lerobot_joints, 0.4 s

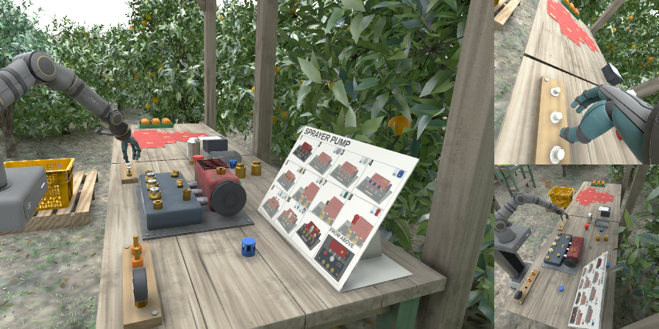R joints -61 55 -13 74 25 16 -16, 424 482 59, 1 0 -100, 64 77 0, 39, tips 13 14 104, 20 65 105, 5 65 105. Torso joints 588. Base. Camera 403 -913 412, 35 90 -27, 94 -35 3
{"j1.pos": -60.7, "j2.pos": 55.2, "j3.pos": -13.3, "j4.pos": 73.9, "j5.pos": 25.5, "j6.pos": 15.6, "j7.pos": -15.8, "grip.pos": 48, "thumb_x.pos": 12.7, "thumb_y.pos": 13.7, "thumb_z.pos": 104.4, "index_x.pos": 20.3, "index_y.pos": 65.0, "index_z.pos": 105.2, "middle_x.pos": 5.0, "middle_y.pos": 65.1, "middle_z.pos": 105.2, "t1.pos": 587.7, "forward.pos": 0.0, "left.pos": 0.0, "turn_left.pos": 0.0}

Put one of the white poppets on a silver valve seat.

{"j1.pos": -61.8, "j2.pos": 58.8, "j3.pos": -12.8, "j4.pos": 72.5, "j5.pos": 25.9, "j6.pos": 13.4, "j7.pos": -14.6, "grip.pos": 40, "thumb_x.pos": 12.7, "thumb_y.pos": 19.3, "thumb_z.pos": 103.9, "index_x.pos": 19.8, "index_y.pos": 62.0, "index_z.pos": 105.2, "middle_x.pos": 5.5, "middle_y.pos": 62.6, "middle_z.pos": 104.7, "t1.pos": 587.7, "forward.pos": 0.0, "left.pos": 0.1, "turn_left.pos": 0.0}
